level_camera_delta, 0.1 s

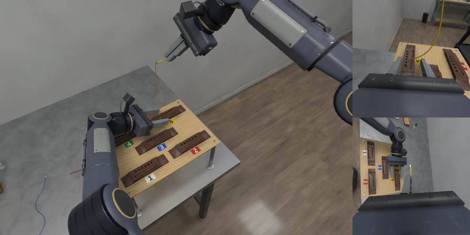R -25 347 511, -66 75 8, -48 -50 72, 2. L -72 598 512, 74 42 53, 58 0 -81, 50. Camera 800, -2 76 64, 100 3 0

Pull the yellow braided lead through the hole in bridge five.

R500500500500500500498 L498483503500500500500
